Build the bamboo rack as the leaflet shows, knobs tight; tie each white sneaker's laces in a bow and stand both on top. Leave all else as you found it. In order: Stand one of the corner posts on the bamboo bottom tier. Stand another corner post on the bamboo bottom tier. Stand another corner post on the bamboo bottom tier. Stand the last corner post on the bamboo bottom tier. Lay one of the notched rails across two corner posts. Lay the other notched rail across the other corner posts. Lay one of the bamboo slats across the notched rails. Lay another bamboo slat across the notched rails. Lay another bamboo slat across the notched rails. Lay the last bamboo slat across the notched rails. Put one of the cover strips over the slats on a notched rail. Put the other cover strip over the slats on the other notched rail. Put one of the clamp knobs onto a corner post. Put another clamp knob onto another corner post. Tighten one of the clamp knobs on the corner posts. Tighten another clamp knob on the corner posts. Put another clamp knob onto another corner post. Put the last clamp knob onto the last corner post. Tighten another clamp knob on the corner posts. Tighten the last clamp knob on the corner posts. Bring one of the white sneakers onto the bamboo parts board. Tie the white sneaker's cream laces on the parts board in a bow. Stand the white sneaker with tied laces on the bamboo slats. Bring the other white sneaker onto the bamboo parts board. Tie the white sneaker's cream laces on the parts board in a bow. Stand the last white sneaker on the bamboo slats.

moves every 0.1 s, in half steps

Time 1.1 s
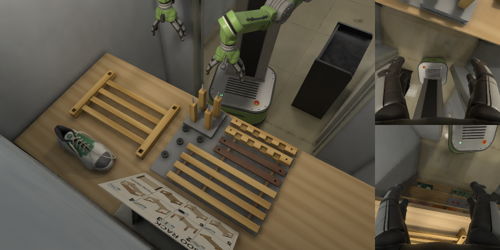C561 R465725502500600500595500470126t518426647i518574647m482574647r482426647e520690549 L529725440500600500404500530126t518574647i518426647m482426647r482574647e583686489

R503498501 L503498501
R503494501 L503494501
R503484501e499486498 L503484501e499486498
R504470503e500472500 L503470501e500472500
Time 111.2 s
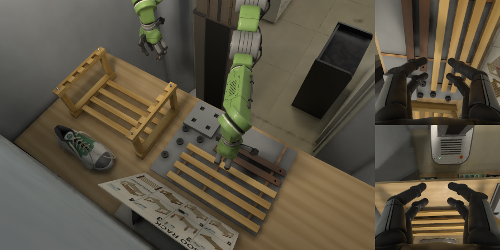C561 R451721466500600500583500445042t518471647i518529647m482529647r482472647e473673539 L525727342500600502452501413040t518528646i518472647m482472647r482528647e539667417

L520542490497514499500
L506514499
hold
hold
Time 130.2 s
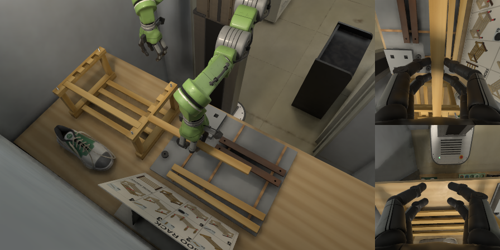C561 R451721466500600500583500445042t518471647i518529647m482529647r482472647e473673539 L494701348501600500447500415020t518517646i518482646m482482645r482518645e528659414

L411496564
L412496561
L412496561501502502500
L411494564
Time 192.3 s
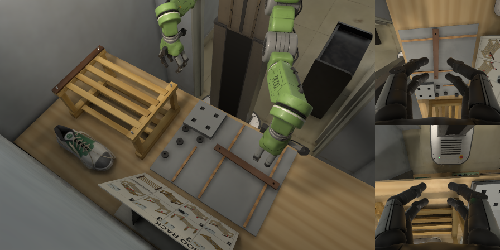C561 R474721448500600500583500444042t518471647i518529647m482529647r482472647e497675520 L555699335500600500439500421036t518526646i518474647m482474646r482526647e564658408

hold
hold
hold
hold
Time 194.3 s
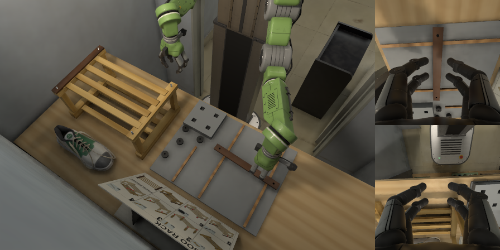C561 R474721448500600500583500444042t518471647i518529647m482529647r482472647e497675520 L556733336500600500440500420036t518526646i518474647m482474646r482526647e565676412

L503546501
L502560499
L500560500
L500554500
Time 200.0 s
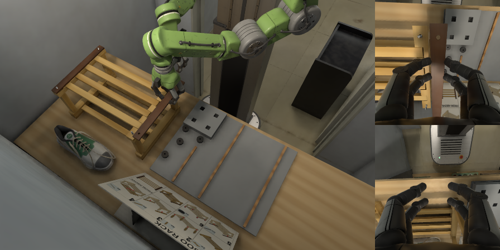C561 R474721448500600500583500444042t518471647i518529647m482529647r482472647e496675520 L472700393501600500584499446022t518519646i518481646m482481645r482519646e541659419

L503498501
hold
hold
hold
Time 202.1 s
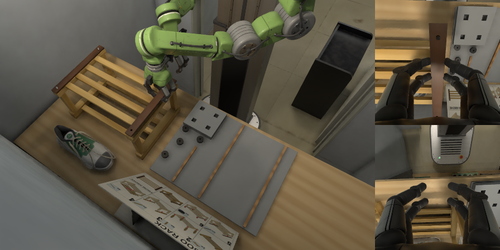C561 R474721448500600500583500444042t518471647i518529647m482529647r482472647e496677520 L465704399498600499584501446022t518519645i518481646m482481645r482519646e537662420

L504516500m500529486
L504504500i500530485r500470486
L503494501
L500498500
L500504500
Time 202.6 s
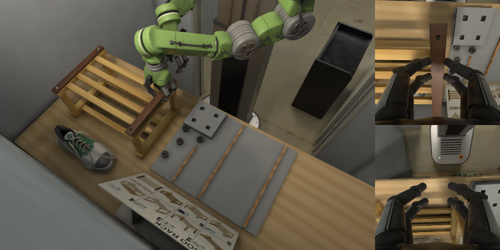C561 R474721448500600500583500444042t518471647i518529647m482529647r482472647e496677520 L465704399499600499584500446022t518519645i518481646m482482645r482519645e537661420

L501512502
L504518503
hold
L504518500
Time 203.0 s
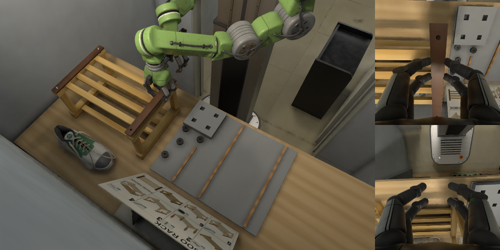C561 R474721448500600500583500444042t518471647i518529647m482529647r482472647e496677520 L464704399498600499584501446022t518519645i518481645m482482645r482519645e536662420

hold
hold
L504504500
L506494499
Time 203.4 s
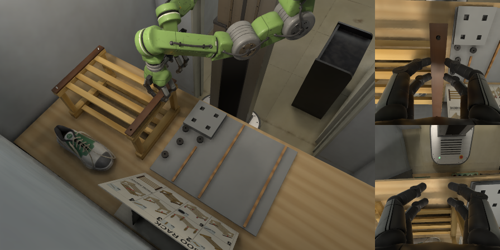C561 R474721448500600500583500444042t518471647i518529647m482529647r482472647e496677520 L465704399499600499584500446022t518519645i518481645m482482645r482519645e537662420

L505498497
L505504497
L506512499
L504518500
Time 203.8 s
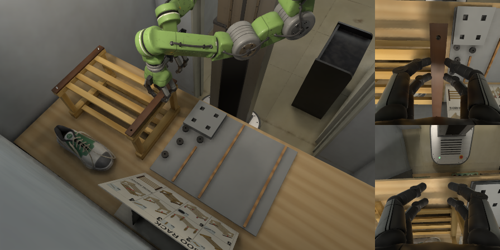C561 R474721448500600500583500444042t518471647i518529647m482529647r482472647e496677520 L465704398499600499584500446022t518519645i518481645m482482645r482519645e537662420

L504518500
hold
hold
L504504500
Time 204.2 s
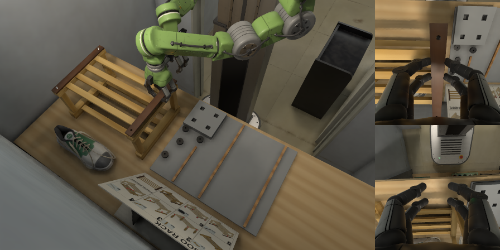C561 R474721448500600500583500444042t518471647i518529647m482529647r482472647e496677520 L465704398498600499584501446022t518519645i518482645m482482645r482519645e537662420

L505494502
L504498503
L502504504
L502512504
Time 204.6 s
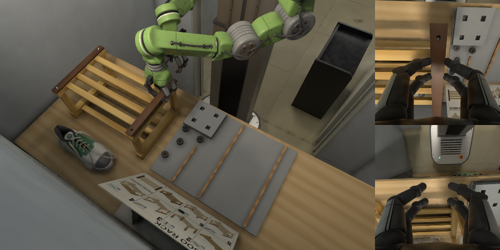C561 R474721448500600500583500444042t518471647i518529647m482529647r482472647e496677519 L465704399499600499584500446022t518519645i518482645m482482645r482519646e537662420

L503518501
L503518501
hold
hold
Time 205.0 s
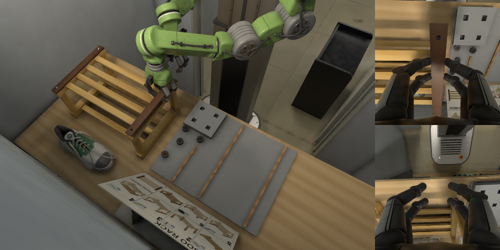C561 R474721448500600500583500444042t518471647i518529647m482529647r482472647e496677520 L465704399498600499584501446022t518519645i518482645m482482645r482519645e537662420

L502504499
L502492499
L501496497
L498504496
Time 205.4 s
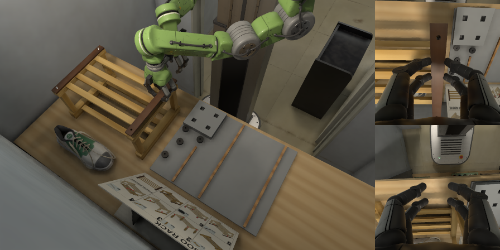C561 R474721448500600500583500444042t518471647i518529647m482529647r482472647e496677520 L465704398499600499584500446022t518519645i518482645m482482645r482519646e537661420

L501514497
L503518501
L504518500
hold
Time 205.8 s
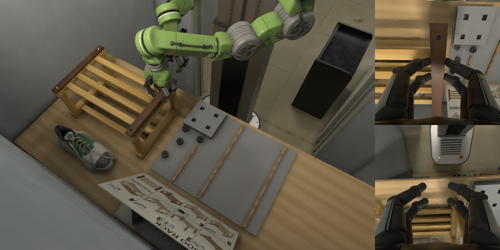C561 R474721449500600500583500444042t518471647i518529647m482529647r482472647e496677520 L465704398498600499584501446022t518519645i518482645m482482645r482519645e536662419

hold
L503504501
L504492503
L502496504
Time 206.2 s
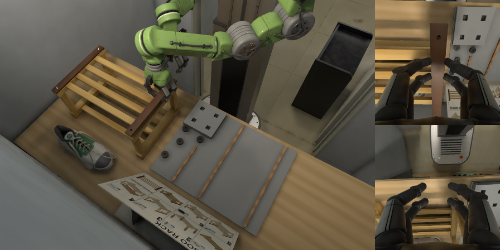C561 R474721448500600500583500444042t518471647i518529647m482529647r482472647e496677520 L465704399499600499584500446022t518519645i518482645m482482645r482519646e537662420

L502504504
L502512504
L504518503
L504518503
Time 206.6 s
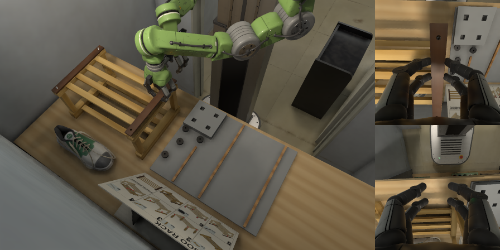C561 R474721448500600500583500444042t518471647i518529647m482529647r482472647e496677520 L465704399499600499584500446022t518519645i518482645m482482645r482519645e537662420

hold
hold
L503504501
L504492503
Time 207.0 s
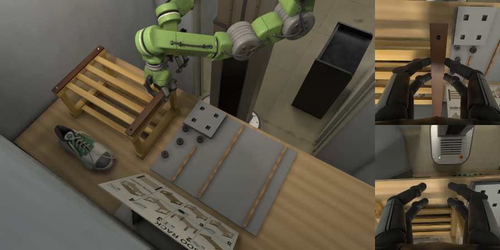C561 R474721448500600500583500444042t518471647i518529647m482529647r482472647e496677520 L465704399499600499584500446022t518519645i518482645m482482645r482519646e537662420

L503480501
L503472501
L503480501
L503492501
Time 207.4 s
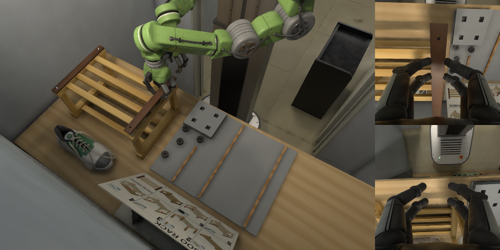C561 R474721448500600500583500444042t518471647i518529647m482529647r482472647e496677520 L465701399499600499584500446022t518519645i518482645m482482645r482519646e536660420

hold
hold
L500510496500498500500
L499520494
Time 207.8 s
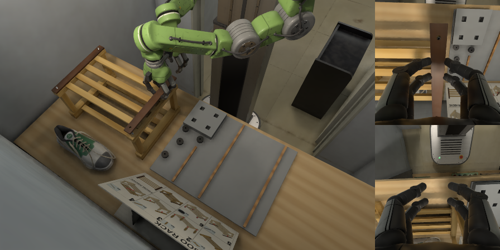C561 R474721448500600500583500444042t518471647i518529647m482529647r482472647e496677520 L465701399499600499584500446022t518519645i518482645m482482645r482519646e536660419

L499522494
L501518497
L503516501
L503514501
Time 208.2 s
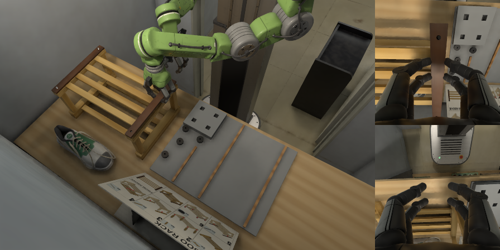C561 R474721448500600500583500444042t518471647i518529647m482529647r482472647e496677520 L464705398500600499584500446022t518519645i518482645m482482645r482519646e536663419

hold
hold
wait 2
Ri500501500m500501500r500499500 L503500501t500489496i500516494m500515494r500484494
Lt500501500i500501500m500501500r500499500
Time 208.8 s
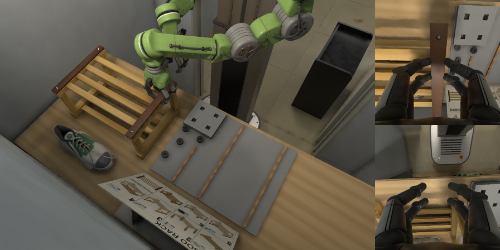C561 R474721448500600500583500444042t518471647i518529647m482529647r482471647e496677520 L464706398499600499584500446022t518519645i518481645m482482645r482520646e536663419

Li500499500m500499500r500501500
Lt500501500i500499500m500499500r500501500
Lt500501500i500499500m500499500r500501500
Lt500502500i500498500m500498500r500502500
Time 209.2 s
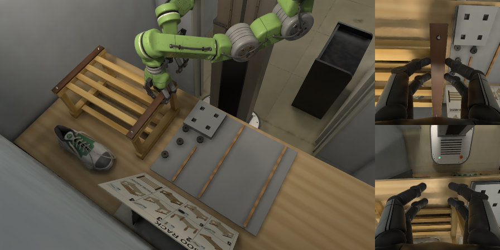C561 R474721448500600500583500444043t518471647i518530647m482530647r482471647e496677520 L464706398499600499584500446027t518522646i518479646m482479646r482522646e536663419

Lt500508500i500492500m500492500r500507500
hold
hold
Lt500501501i500497501m500497501
